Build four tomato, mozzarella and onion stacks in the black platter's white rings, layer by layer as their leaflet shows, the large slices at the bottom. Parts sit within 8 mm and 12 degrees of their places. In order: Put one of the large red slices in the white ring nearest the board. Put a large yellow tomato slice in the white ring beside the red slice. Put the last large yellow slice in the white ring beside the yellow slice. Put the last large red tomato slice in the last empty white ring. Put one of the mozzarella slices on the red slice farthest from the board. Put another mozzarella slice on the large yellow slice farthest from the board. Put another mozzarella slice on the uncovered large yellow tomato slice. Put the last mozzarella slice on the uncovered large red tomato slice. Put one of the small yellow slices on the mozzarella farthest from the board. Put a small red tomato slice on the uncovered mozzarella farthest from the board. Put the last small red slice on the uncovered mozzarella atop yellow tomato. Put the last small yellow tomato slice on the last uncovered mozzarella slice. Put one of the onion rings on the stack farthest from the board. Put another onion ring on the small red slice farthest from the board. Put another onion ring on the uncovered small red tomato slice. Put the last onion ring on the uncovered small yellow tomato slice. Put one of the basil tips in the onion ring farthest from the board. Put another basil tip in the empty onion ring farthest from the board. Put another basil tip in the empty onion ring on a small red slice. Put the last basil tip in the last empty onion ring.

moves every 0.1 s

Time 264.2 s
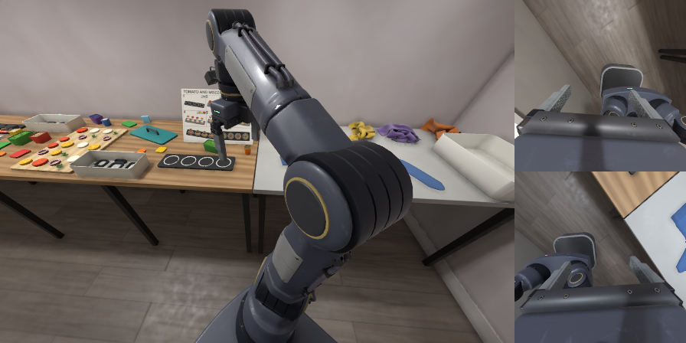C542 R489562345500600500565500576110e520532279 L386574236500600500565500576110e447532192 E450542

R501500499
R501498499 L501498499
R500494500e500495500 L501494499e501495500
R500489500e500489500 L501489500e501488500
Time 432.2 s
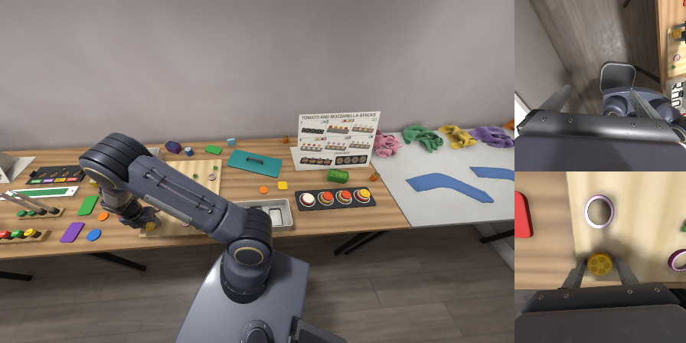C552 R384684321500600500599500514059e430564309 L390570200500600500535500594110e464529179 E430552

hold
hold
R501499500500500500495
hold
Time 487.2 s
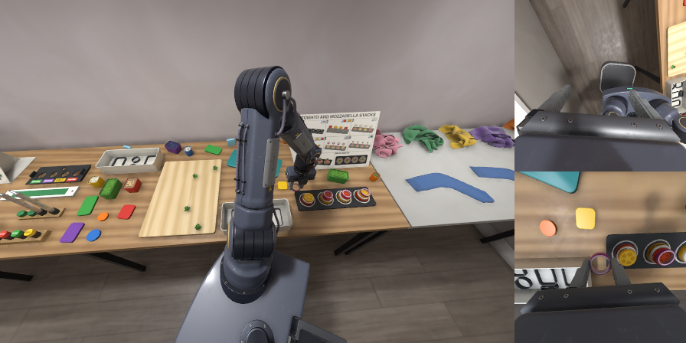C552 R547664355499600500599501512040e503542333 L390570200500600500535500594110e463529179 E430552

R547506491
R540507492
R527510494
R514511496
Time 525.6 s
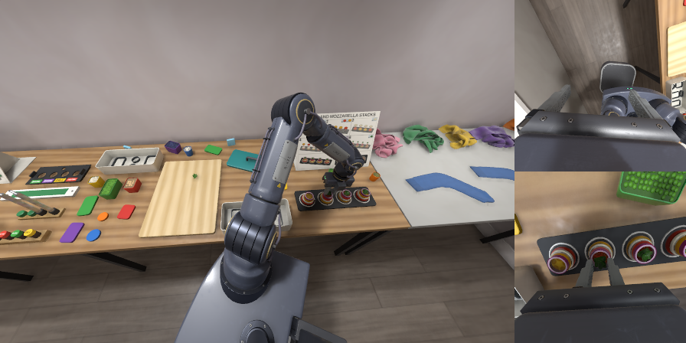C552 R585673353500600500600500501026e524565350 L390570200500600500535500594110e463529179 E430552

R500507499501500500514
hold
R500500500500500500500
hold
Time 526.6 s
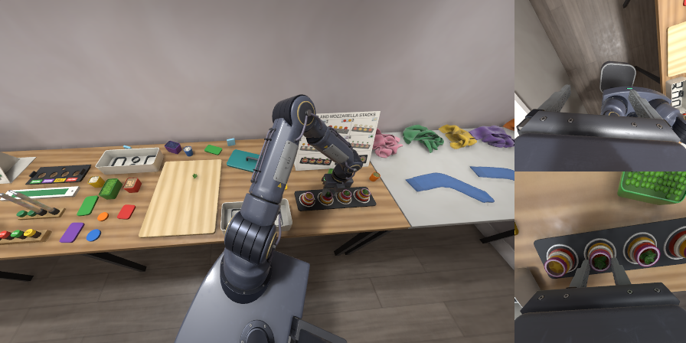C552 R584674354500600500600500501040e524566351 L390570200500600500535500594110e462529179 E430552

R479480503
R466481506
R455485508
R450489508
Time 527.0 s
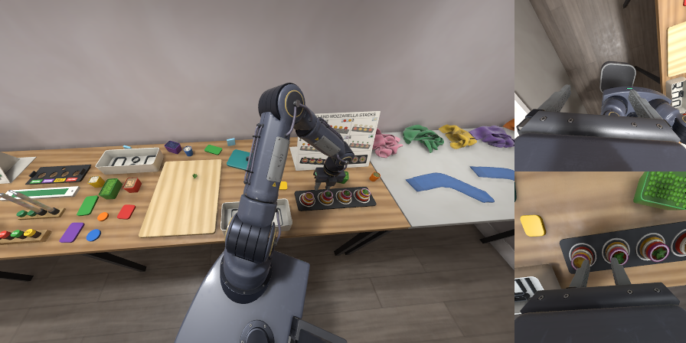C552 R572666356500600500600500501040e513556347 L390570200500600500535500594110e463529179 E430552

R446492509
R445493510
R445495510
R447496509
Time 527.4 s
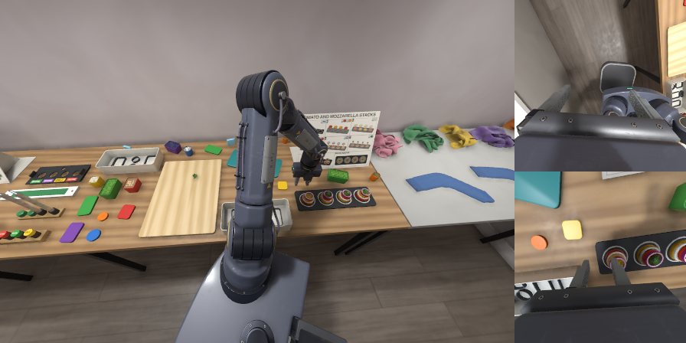C552 R551664361500600500600500501040e502546338 L390570200500600500535500594110e463529179 E430552

R446496509e480486483
R446497510
R446498510
R445498510
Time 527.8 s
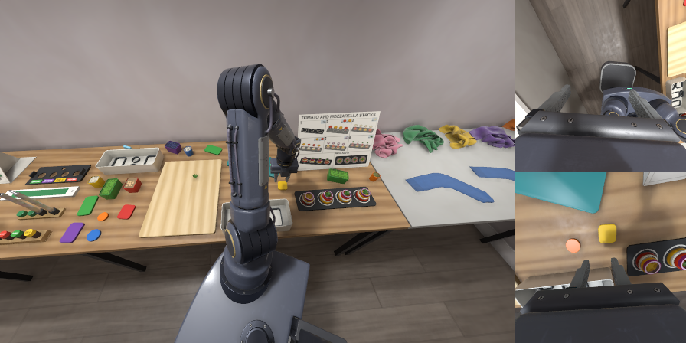C552 R525663366500600500600500501040e494541331 L390570200500600500535500594110e463529179 E430552

R446498510
R446499509
R447500509
R446500510
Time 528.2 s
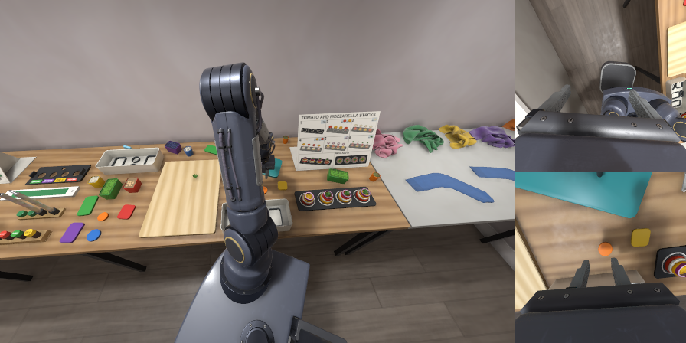C552 R502662371500600500600500501040e486540328 L390570200500600500535500594110e463529179 E430552

R446500510e470505498
R447500510e468506498
R446501510e469508499
R446501510
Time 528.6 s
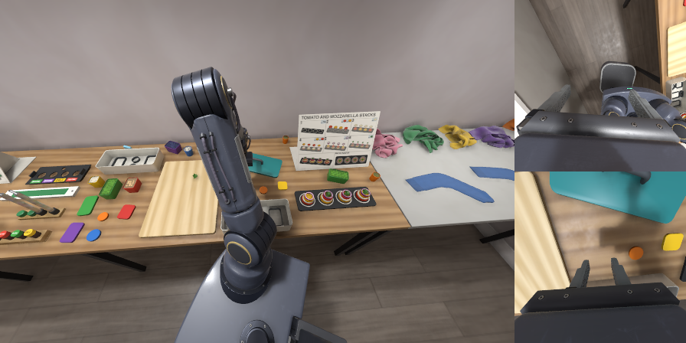C552 R479663375500600500600500501040e473542328 L390570200500600500535500594110e463529179 E430552

R447502509
R446503510
R446504510500500500500
R448504509
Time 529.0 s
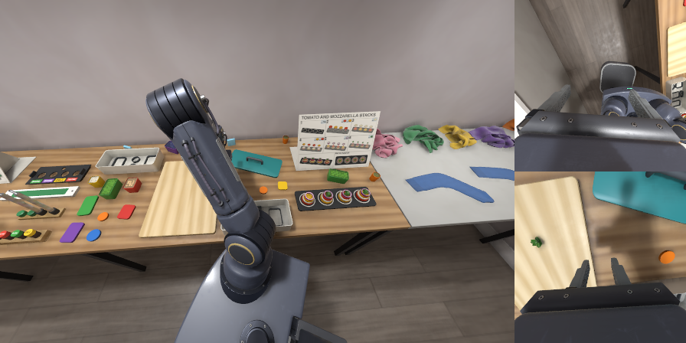C552 R455664380500600500600500501040e460548327 L390570200500600500535500594110e463529179 E430552

R447505510
R447506510
R448509510
R449512509
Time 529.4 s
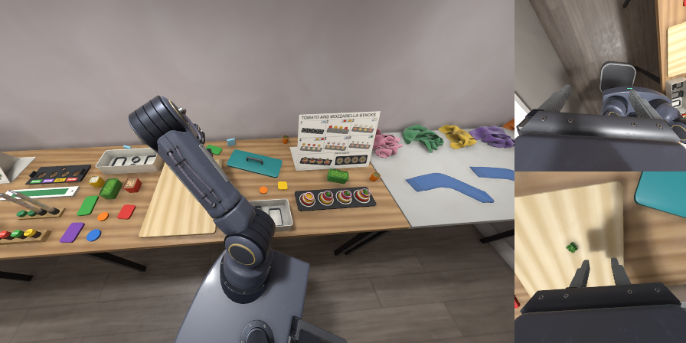C552 R432667385501600500600499501040e447557328 L390570200500600500535500594110e463529179 E430552

R458517508e474529504
R469521505e478528504
R483520503
R494516501
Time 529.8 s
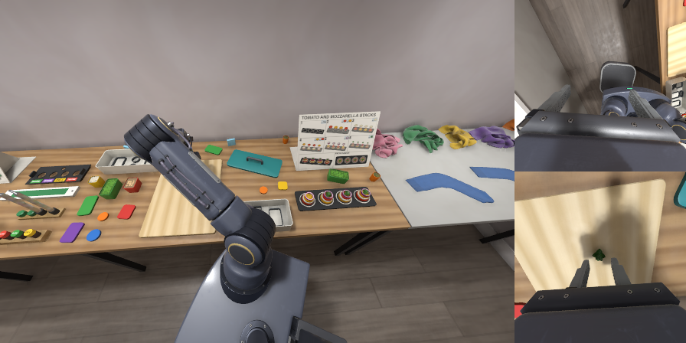C552 R418676387501600500600499501040e438568330 L390570200500600500535500594110e464529179 E430552

R499509500
hold
R501499500
hold
hold
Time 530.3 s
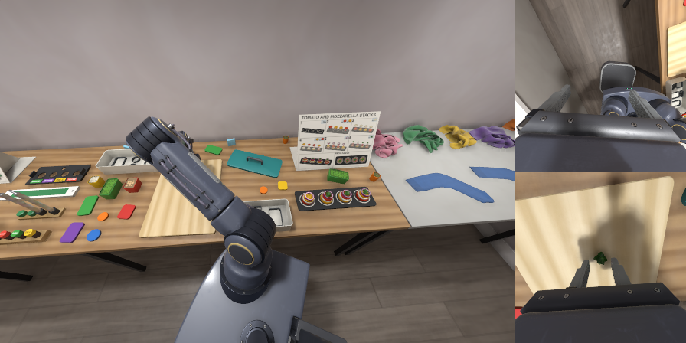C552 R418678388500600500600500501040e438570331 L390570200500600500535500594110e463529179 E430552

hold
hold
R502499500
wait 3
R500505498500500500497
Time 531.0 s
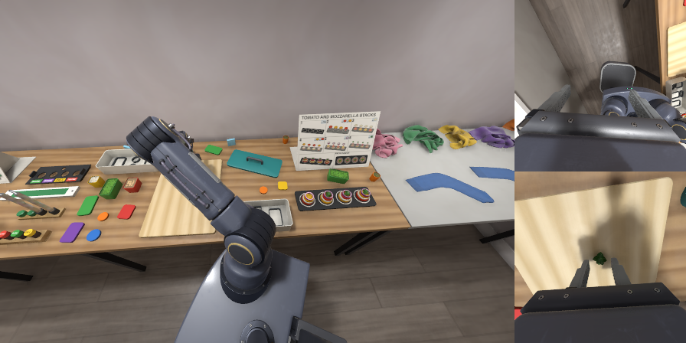C552 R418678388500600500600500501040e438570331 L390570200500600500535500594110e463529179 E430552

R500510498
R500509499
R501505499
R501502499500500501497
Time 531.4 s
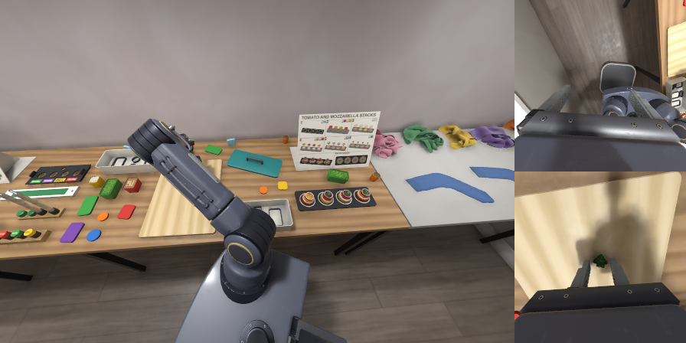C552 R418682388500600500600500501037e437572331 L390570200500600500535500594110e463529179 E430552

hold
R500499500500500500497
hold
R500499499500500500497
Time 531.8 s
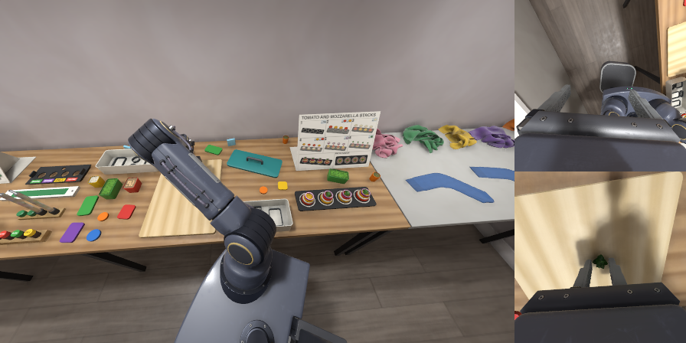C552 R418682388500600500600500501031e437572332 L390570200500600500535500594110e463529179 E430552

hold
R501499499500500500497
hold
hold
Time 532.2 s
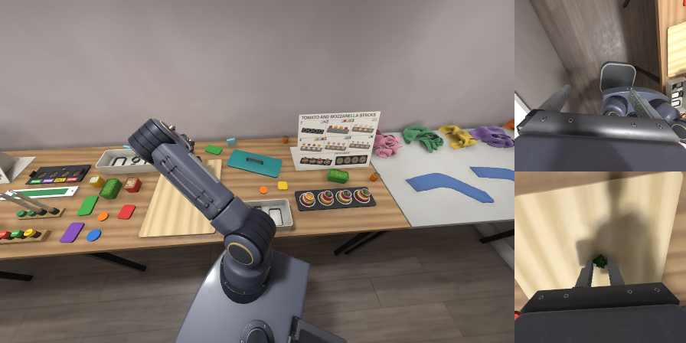C552 R418682387500600500600500501026e437572332 L390570200500600500535500594110e463529179 E430552

R501490499
R504480499
R515473496
R528472493
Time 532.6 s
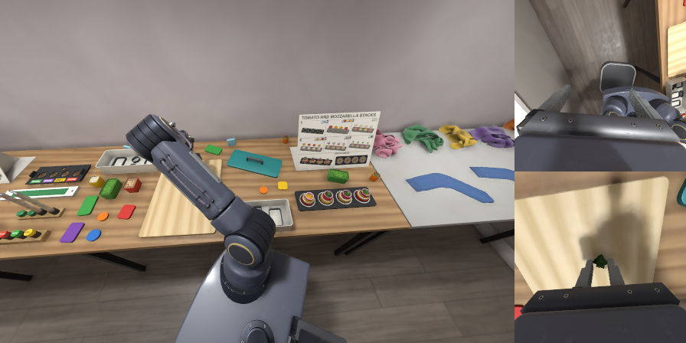C552 R421676387500600500600500501026e440567330 L390570200500600500535500594110e464529179 E430552

R540474490
R548480489
R552486487
R553489487
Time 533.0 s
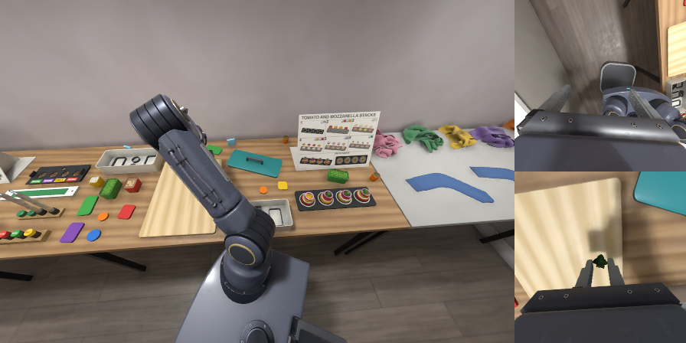C552 R439667382500600500600500501026e451553328 L390570200500600500535500594110e463529179 E430552

R554491487e528479497
R555492487e529481497
R553493487e530484498
R554494487e531485499
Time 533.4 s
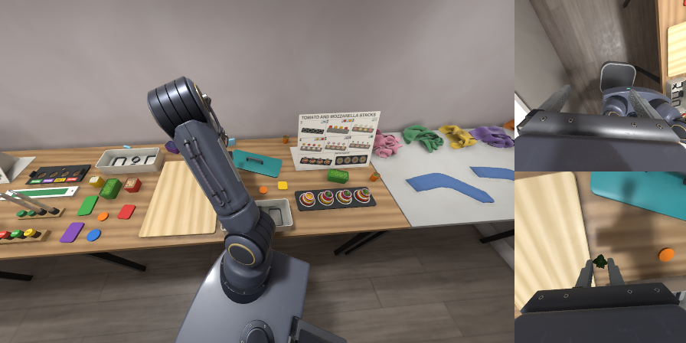C552 R460664377500600500600500501026e465545326 L390570200500600500535500594110e463529179 E430552

R554496487e531487500
R555496487e532488500
R555496486e532490499
R554497487e530492498
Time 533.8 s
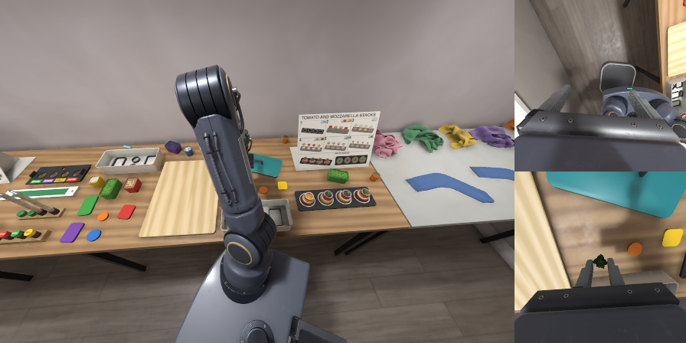C552 R485662371500600500600500501026e479540326 L390570200500600500535500594110e463529179 E430552

R554498487e528494499
R554498487e526496499
R554498487500500500500e524497500
R554499487e520500503
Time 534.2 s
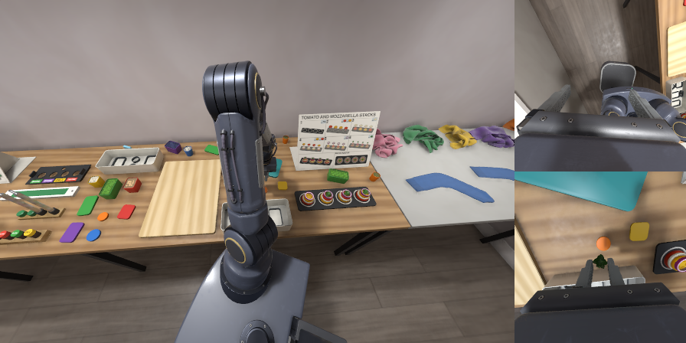C552 R509661365500600500600500501026e491538326 L390570200500600500535500594110e463529179 E430552

R553499487e515502506
R553500487
R555501487
R555501487
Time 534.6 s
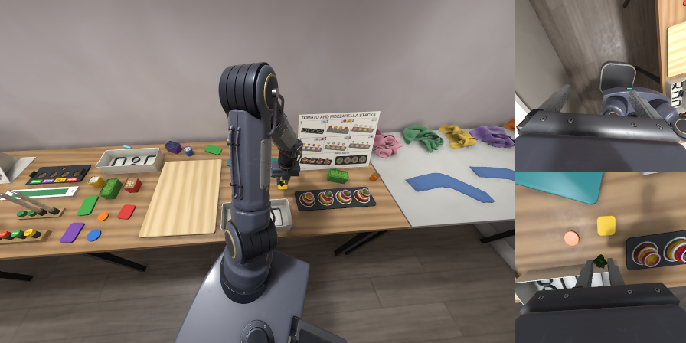C552 R532662359499600500600501501026e497540330 L390570200500600500535500594110e463529179 E430552

R555502487
R553503487
R547504488
R541505490
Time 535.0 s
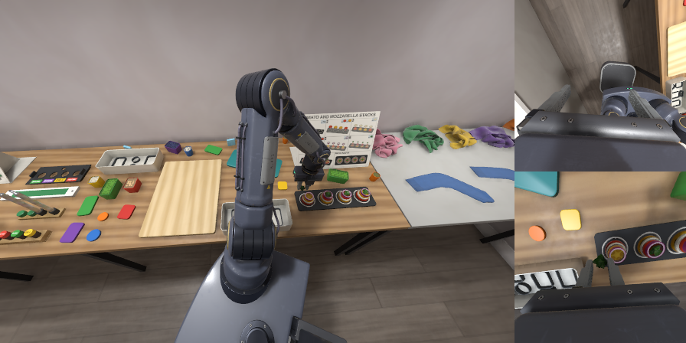C552 R554663354499600500600501501026e504546338 L390570200500600500535500594110e463529179 E430552

R528508493
R516510496
R507506497
hold
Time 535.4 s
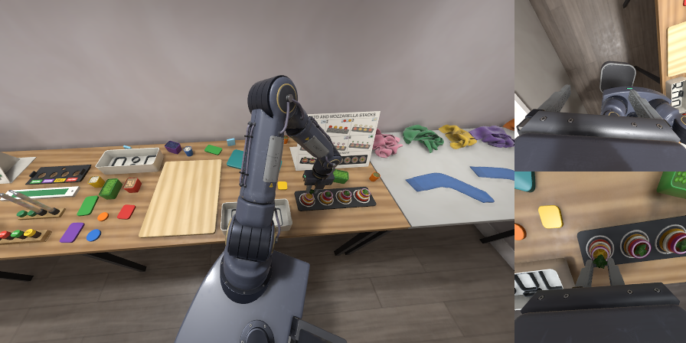C552 R562666352500600499600500501026e509551343 L390570200500600500535500594110e463529179 E430552

hold
hold
R500500500
hold
R500503499
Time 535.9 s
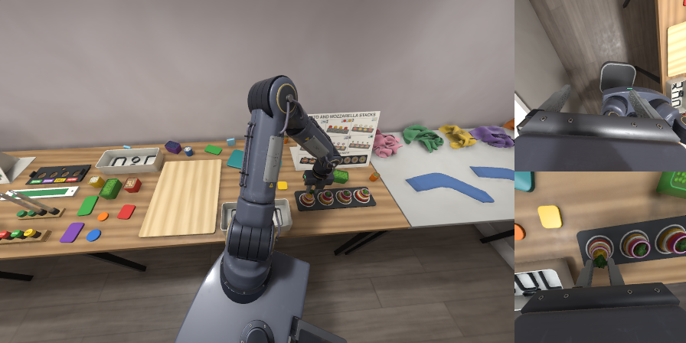C552 R562667352500600500600500501026e509551343 L390570200500600500535500594110e463529179 E430552

R500509499
R499515499
R499518499
R500516499
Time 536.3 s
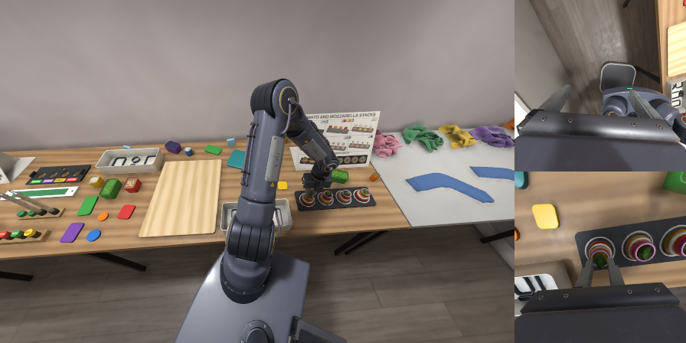C552 R562672352500600499600500501026e511555346 L390570200500600500535500594110e463529179 E430552

R500510499
R500505500501500500514
hold
hold
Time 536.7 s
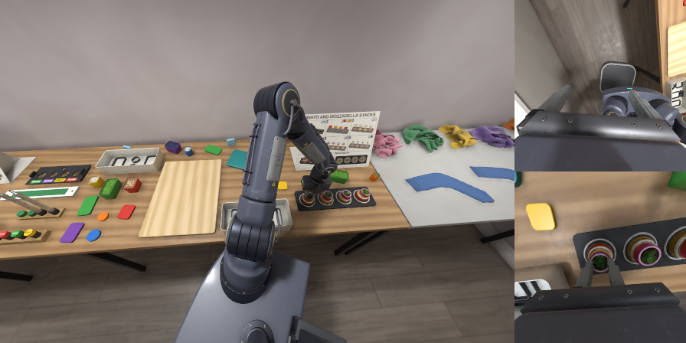C552 R562676352500600500600500501026e512557348 L390570200500600500535500594110e463529179 E430552

hold
R500499499
hold
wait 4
R499500499
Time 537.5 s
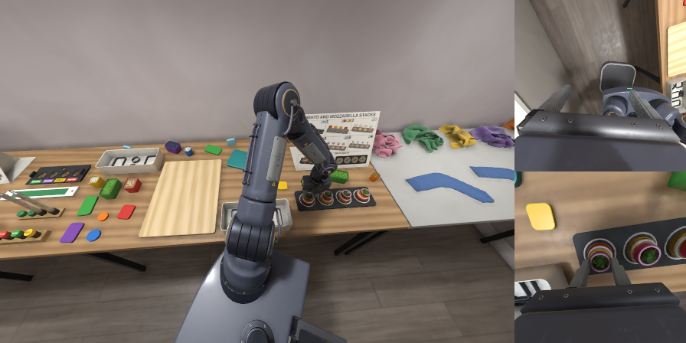C552 R562675352500600500600500501040e512557348 L390570200500600500535500594110e463529179 E430552

hold
hold
hold
R500491499
R500483499500500500540e492491494
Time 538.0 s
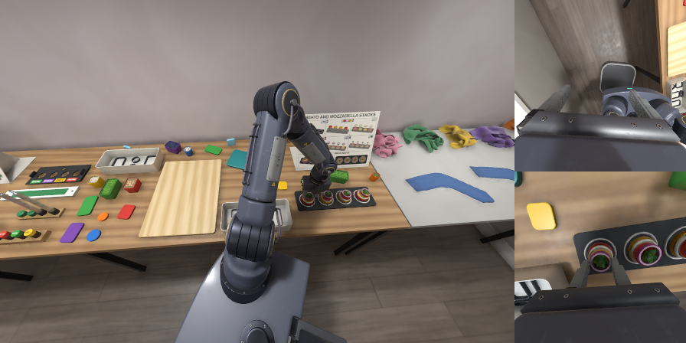C552 R562674352500600500600500501040e512556347 L390570200500600500535500594110e463529179 E430552

R501473498e489486489
R502466496
R504461493
R506458491
